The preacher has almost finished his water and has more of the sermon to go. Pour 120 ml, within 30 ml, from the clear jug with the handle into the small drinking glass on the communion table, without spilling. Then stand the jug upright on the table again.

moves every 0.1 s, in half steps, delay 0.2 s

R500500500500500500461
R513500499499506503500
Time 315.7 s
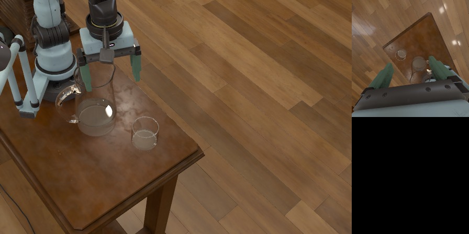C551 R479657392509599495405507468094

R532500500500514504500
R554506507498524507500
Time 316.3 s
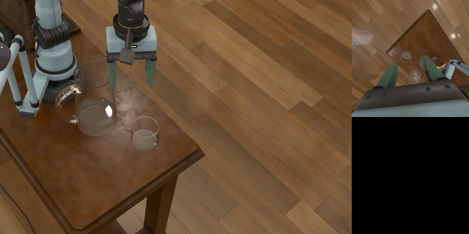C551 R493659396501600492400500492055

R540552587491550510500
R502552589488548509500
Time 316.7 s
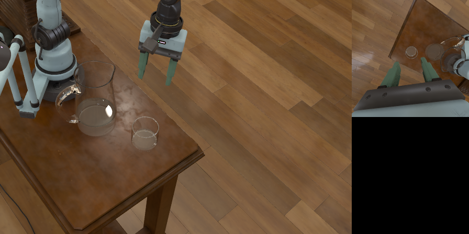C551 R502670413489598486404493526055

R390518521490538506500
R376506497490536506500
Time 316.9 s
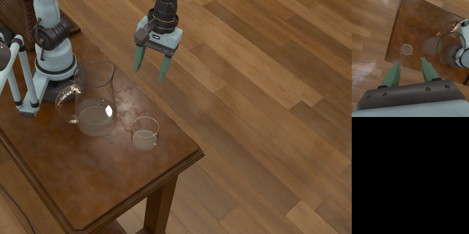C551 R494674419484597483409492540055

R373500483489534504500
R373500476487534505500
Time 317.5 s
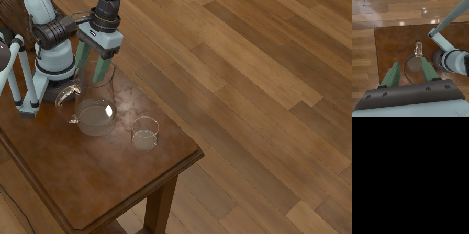C551 R456676415473594478430496571055

R444532483491518504500
R467524487494512502500
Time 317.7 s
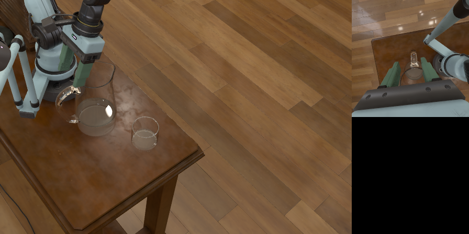C551 R448680413470592477437499577055

hold
hold
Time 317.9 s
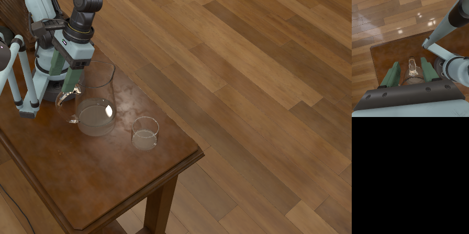C551 R444683412468592476441500580055

R500502500498500501491
R500514500500500500500
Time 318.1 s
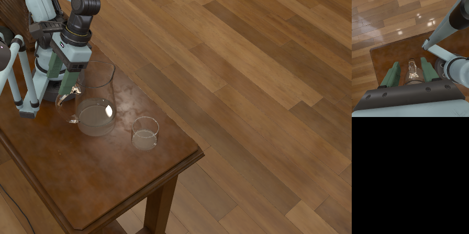C551 R443683412468592476441500581055

R501528502503500497500
R501542504505500496500
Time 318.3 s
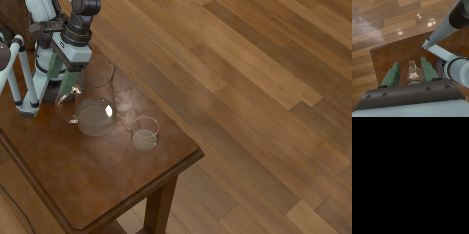C551 R443684412468591476441500581050

R501552504504500494500
R503552501
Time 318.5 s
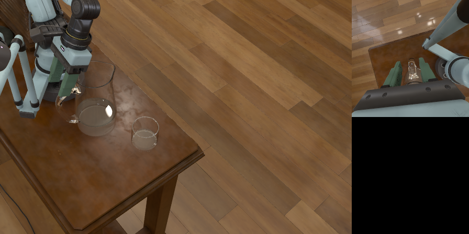C551 R443687412469592477441500581046

R503544501503500497500
R503532501503500497500
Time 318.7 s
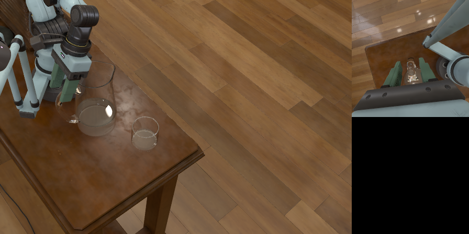C551 R444694412470593478441500581046

R501522502
R501510502501500497500
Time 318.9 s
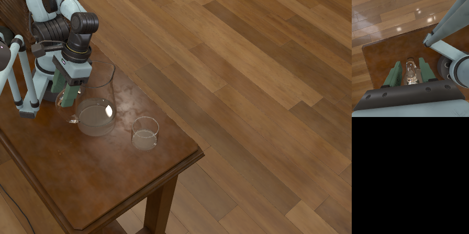C551 R444698412471594480441500581046

hold
R500500500
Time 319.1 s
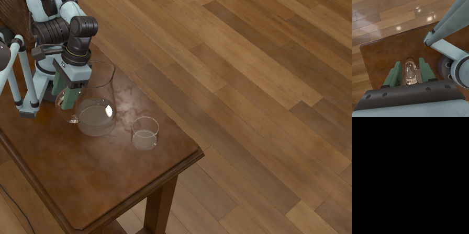C551 R444699412472594480441500581046

hold
R500500500500500500460
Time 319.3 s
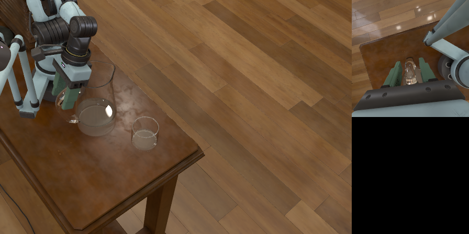C551 R444699412473594480441500581046

R500500500500500500460
R500500500500500500460
hold
R500500500500500500460
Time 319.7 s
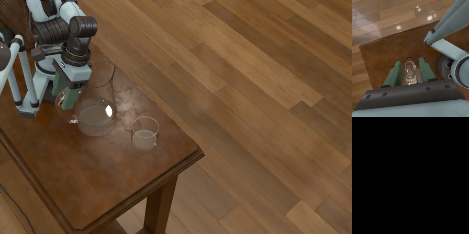C551 R444699412473594480441500581044

R500500500500500500471
hold
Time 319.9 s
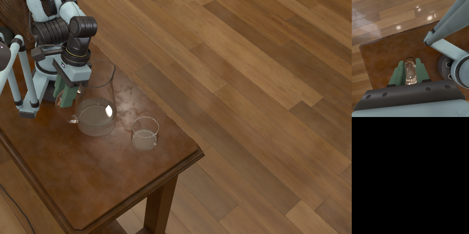C551 R444699412473594480441500581026

hold
hold
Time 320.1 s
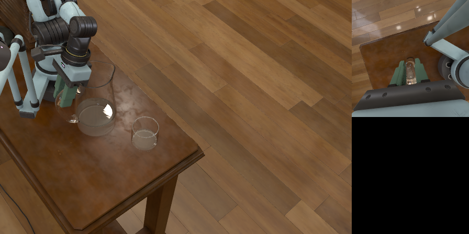C551 R444699412473594480441500581026

hold
hold
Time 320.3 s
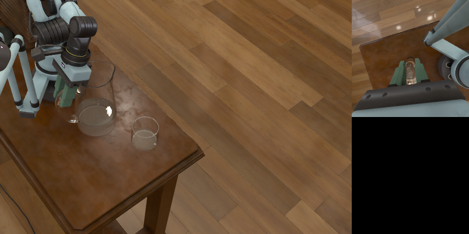C551 R444699412473594480441500581026

hold
hold
